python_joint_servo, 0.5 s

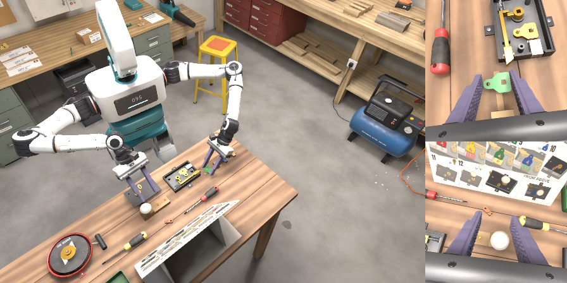R joints 119 46 -110 118 -103 66 66, 534 -160 1063, 57 9 -82, 17 -99 0, 52. L joints 98 55 -115 99 -59 49 -56, 479 167 908, 6 -55 -83, -99 -12 1, 49. Torso joints 375. Base. Camera 1171 -279 2103, -53 36 -77, 56 83 0
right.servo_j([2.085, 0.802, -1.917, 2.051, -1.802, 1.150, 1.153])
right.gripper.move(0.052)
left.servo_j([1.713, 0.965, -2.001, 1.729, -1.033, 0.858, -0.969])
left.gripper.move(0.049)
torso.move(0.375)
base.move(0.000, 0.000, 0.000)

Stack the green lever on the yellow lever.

right.servo_j([2.085, 0.803, -1.917, 2.052, -1.803, 1.150, 1.153])
left.servo_j([1.768, 0.970, -1.989, 1.781, -1.044, 0.885, -0.897])
left.gripper.move(0.038)
